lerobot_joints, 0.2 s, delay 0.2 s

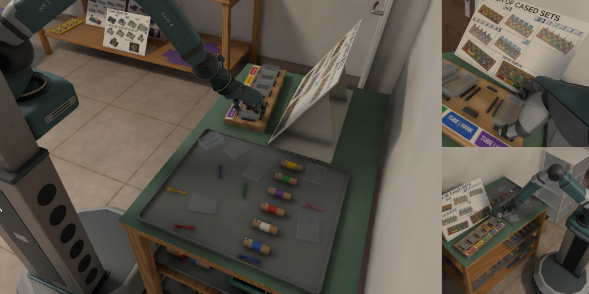R joints 61 45 103 -11 33, 391 -531 50, 36 2 -93, 6 -100 1, 42, tips 15 7 124, 15 86 125, 6 43 68. Torso joints 627. Base. Camera -452 -772 694, 68 28 -68, 38 -93 0
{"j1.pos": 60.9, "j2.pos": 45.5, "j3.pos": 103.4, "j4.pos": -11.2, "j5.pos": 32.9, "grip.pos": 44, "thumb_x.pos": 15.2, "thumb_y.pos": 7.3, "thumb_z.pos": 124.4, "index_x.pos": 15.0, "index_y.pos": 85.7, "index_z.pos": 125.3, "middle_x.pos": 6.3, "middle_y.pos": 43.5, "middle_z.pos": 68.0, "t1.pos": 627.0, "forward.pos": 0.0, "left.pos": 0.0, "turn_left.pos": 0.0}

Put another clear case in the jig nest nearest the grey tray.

{"j1.pos": 60.9, "j2.pos": 45.6, "j3.pos": 103.3, "j4.pos": -11.2, "j5.pos": 32.9, "grip.pos": 50, "thumb_x.pos": 15.2, "thumb_y.pos": 3.8, "thumb_z.pos": 124.3, "index_x.pos": 15.0, "index_y.pos": 90.6, "index_z.pos": 125.3, "middle_x.pos": 6.3, "middle_y.pos": 43.5, "middle_z.pos": 71.0, "t1.pos": 627.0, "forward.pos": 0.0, "left.pos": 0.0, "turn_left.pos": 0.0}
